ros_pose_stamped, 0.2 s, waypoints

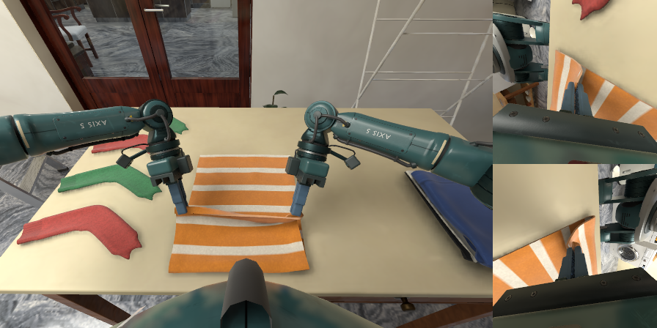R 390 -113 221, -55 22 -81, -83 0 56, 3. L 395 145 222, -53 -23 -82, 84 0 -55, 4. Base. Head 0 45. Camera 111 0 642, 71 0 -70, 0 -100 0
right_pose: {position: {x: 0.3902, y: -0.1134, z: 0.2214}, orientation: {x: 0.648, y: -0.695, z: -0.283, w: 0.132}}
right_gripper: {position: 0.0026}
left_pose: {position: {x: 0.3947, y: 0.1452, z: 0.2224}, orientation: {x: -0.651, y: -0.696, z: 0.277, w: 0.123}}
left_gripper: {position: 0.0040}
base: {forward: 0.0000, left: 0.0000, turn_left: 0.000}
head: {pan: -0.001, tilt: 0.780}

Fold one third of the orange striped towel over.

right_pose: {position: {x: 0.4094, y: -0.1133, z: 0.1938}, orientation: {x: 0.644, y: -0.693, z: -0.292, w: 0.139}}
right_gripper: {position: 0.0017}
left_pose: {position: {x: 0.4136, y: 0.1458, z: 0.1956}, orientation: {x: -0.647, y: -0.695, z: 0.284, w: 0.134}}
left_gripper: {position: 0.0014}
base: {forward: 0.0001, left: 0.0005, turn_left: 0.000}
head: {pan: -0.001, tilt: 0.766}
